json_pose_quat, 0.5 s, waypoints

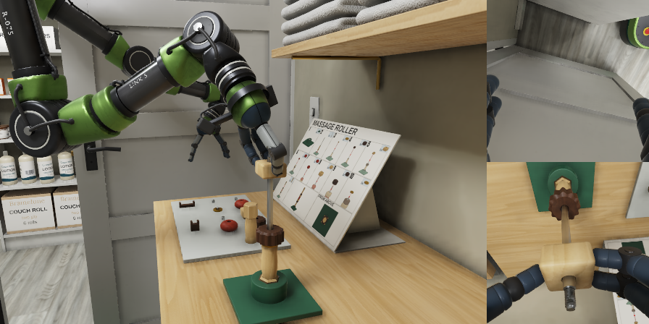R 443 -522 237, 36 -6 -93, 19 98 2, 37, tips 0 -27 129, 12 27 131, -12 27 131. L 636 241 107, 0 0 -100, -100 0 0, 126, tips 0 75 145, 12 -74 147, -12 -74 147. Base. Camera 141 -995 378, 45 87 -22, 89 -46 -1
{"right": {"position": [0.443, -0.522, 0.237], "rotation": [0.188, 0.097, 0.977, -0.010], "gripper": 0.037, "thumb": [0.000, -0.027, 0.129], "index": [0.012, 0.027, 0.131], "middle": [-0.012, 0.027, 0.131]}, "left": {"position": [0.636, 0.241, 0.107], "rotation": [0.001, 0.707, -0.708, -0.001], "gripper": 0.126, "thumb": [0.000, 0.075, 0.145], "index": [0.012, -0.074, 0.147], "middle": [-0.012, -0.074, 0.147]}, "base": [0.000, 0.000, 0.000]}

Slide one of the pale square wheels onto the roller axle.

{"right": {"position": [0.443, -0.522, 0.162], "rotation": [0.189, 0.097, 0.977, -0.011], "gripper": 0.022, "thumb": [0.000, -0.022, 0.127], "index": [0.012, 0.023, 0.129], "middle": [-0.012, 0.023, 0.129]}, "left": {"position": [0.636, 0.241, 0.108], "rotation": [0.001, 0.707, -0.708, 0.000]}, "base": [0.000, 0.000, 0.001]}
